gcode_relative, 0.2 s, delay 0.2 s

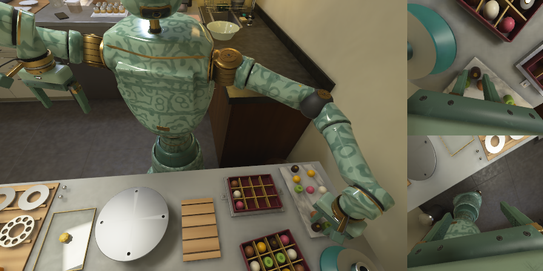R 343 -200 284, 0 1 -100, 0 -100 -1, 110. L 468 602 44, -1 0 -100, -70 -71 0, 33. Base. Camera 707 243 659, -66 -7 -75, -16 99 4

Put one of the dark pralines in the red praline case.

T2 G91 G1 X0.5 Y0.0 Z-0.8
